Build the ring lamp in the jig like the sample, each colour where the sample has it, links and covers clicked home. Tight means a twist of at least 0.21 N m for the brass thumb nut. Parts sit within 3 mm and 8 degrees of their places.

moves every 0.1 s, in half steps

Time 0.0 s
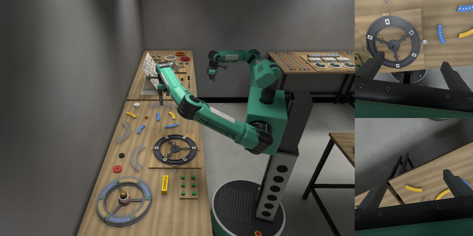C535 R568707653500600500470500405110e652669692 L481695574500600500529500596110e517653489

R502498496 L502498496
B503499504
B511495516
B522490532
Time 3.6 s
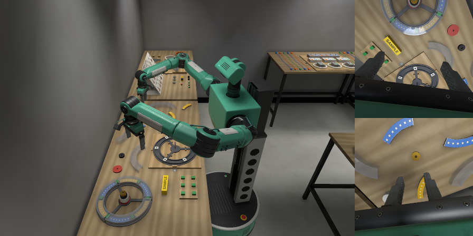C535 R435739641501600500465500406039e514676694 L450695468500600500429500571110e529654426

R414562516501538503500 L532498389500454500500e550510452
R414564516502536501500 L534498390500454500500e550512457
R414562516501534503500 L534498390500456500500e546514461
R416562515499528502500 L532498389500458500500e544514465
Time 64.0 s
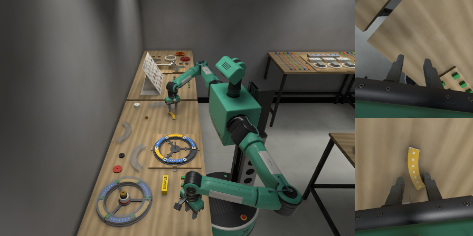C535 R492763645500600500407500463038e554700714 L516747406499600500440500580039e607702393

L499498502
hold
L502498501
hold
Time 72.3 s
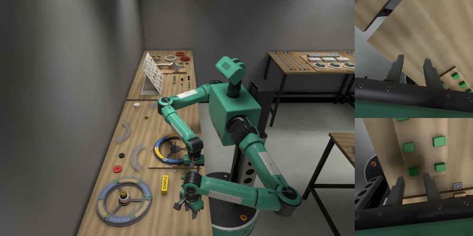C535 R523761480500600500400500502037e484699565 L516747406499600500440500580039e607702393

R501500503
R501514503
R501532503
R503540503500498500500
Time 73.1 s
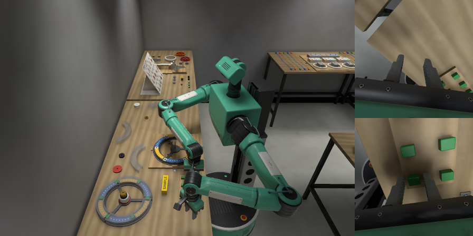C535 R523772481500600500400500501037e484704564 L516747406499600500440500580039e607702393

hold
hold
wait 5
R503496503500500500463
hold
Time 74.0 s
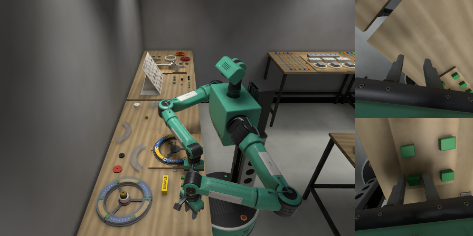C535 R524772481500600500400500501023e484704564 L516747406499600500440500580039e607702393

R501498503
hold
R501490503
R501464503
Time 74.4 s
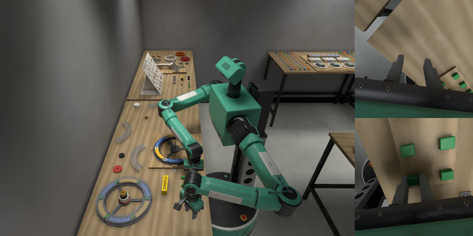C535 R523771481500600500400500501021e484704564 L516747406499600500440500580039e607702393

R502440514
R503430541
R506440569
R505464592
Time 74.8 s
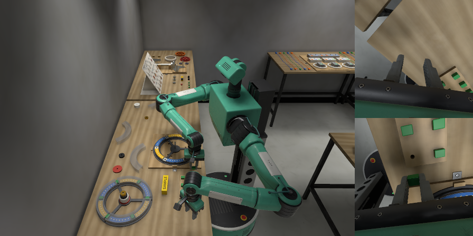C535 R524758490499600500400499502021e481697571 L516747406499600500440500580039e607702393

R508486604
R508496609
R510500610
R510500610
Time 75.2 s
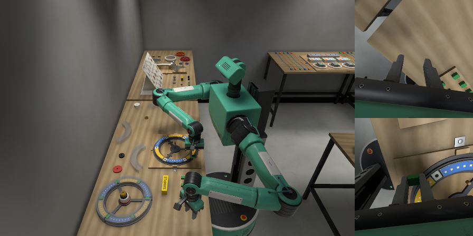C535 R526757512499600499400499501021e474695587 L516747406499600500440500580039e607702393

R509500612
R508500609
R509504607
R509512603
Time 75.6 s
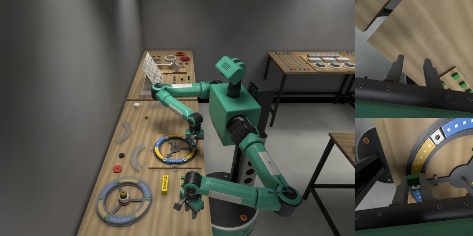C535 R528758534499600500400499501021e471695605 L516747406499600500440500580039e607702393

R508522585
R506532551
R504532521
R502520505
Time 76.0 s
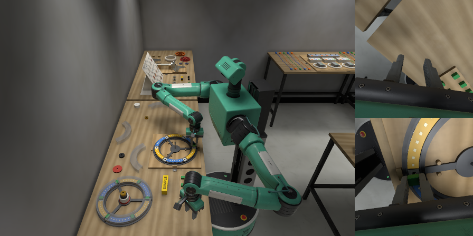C535 R528764543500600500400500501021e470699614 L516747406499600500440500580039e607702393

hold
hold
hold
R500504504
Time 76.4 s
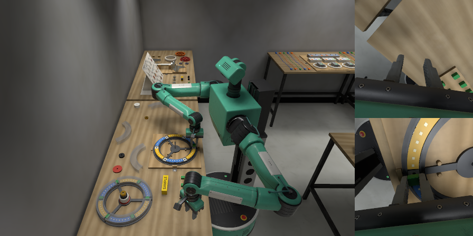C535 R528764543500600500400500501021e470699614 L516747406499600500440500580039e607702393

R500512504497500501500
R502516505
R503518503
R501518503
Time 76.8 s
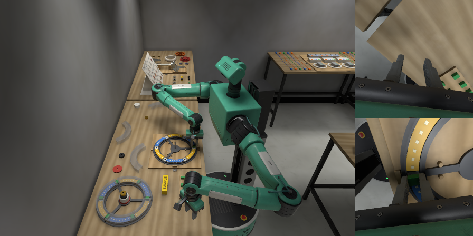C535 R528768543499600499400499501021e470702615 L516747406499600500440500580039e607702393

R501520503
R501520503
R501526503
hold
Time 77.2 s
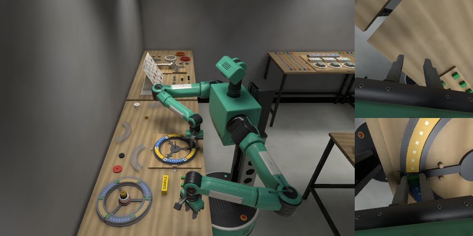C535 R528768543499600499400499501021e470703615 L516747406499600500440500580039e607702393

R501524503
R501512503
R501500503
R501496503
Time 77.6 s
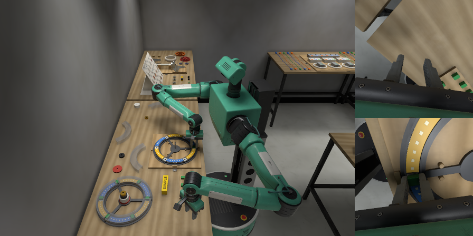C535 R528768543499600499400499501021e470703615 L516747406499600500440500580039e607702393

hold
hold
hold
R501498503
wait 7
